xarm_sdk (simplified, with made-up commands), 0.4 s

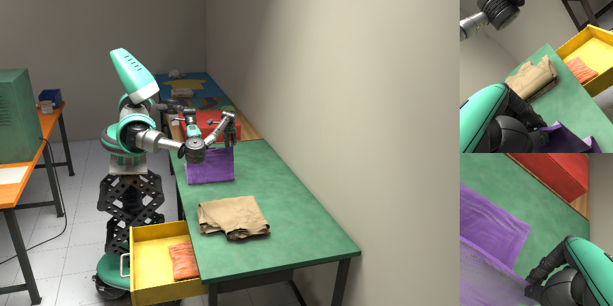R 519 -59 1001, 5 -15 -99, 18 97 -14, 0, tips 15 39 125, 21 50 126, 8 51 126, -12 47 121, -27 49 110. L 320 -54 1001, 1 -21 -98, -3 98 -21, 0, tips 16 -39 125, 21 -52 126, 2 -47 125, -13 -47 121, -27 -49 109. Base. Camera 72 -1836 1841, 23 87 -43, 97 -25 1
right.set_servo_cartesian([519.4, -59.2, 1000.5, -171.9, 4.2, 170.0])
right.set_gripper_position(0)
right.move_thumb(15.0, 38.5, 125.3)
right.move_index(20.9, 50.2, 125.6)
right.move_middle(8.5, 51.3, 126.5)
right.move_ring(-12.1, 47.4, 121.3)
right.move_little(-27.1, 49.3, 109.6)
left.set_servo_cartesian([320.3, -53.8, 1001.3, -167.7, 0.1, -178.4])
left.set_gripper_position(0)
left.move_thumb(16.4, -38.9, 125.1)
left.move_index(20.9, -52.4, 126.2)
left.move_middle(2.2, -47.4, 125.1)
left.move_ring(-12.9, -46.7, 121.4)
left.move_little(-27.1, -49.2, 109.4)
base.move(0.0, 0.0, 0.0)

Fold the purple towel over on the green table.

right.set_servo_cartesian([522.1, -4.7, 983.7, -169.7, 5.9, 168.5])
right.move_thumb(19.9, 78.3, 104.0)
right.move_index(18.9, 28.2, 115.2)
right.move_middle(5.0, 38.5, 120.1)
right.move_ring(-12.1, 47.3, 121.3)
right.move_little(-27.4, 49.7, 109.5)
left.set_servo_cartesian([323.5, 3.0, 985.0, -164.8, -0.2, -179.5])
left.move_thumb(20.2, -77.2, 104.5)
left.move_index(18.9, -28.3, 115.5)
left.move_middle(4.9, -38.4, 119.5)
left.move_ring(-12.9, -46.6, 121.4)
left.move_little(-27.2, -50.0, 109.4)
base.move(0.1, 0.0, 0.0)
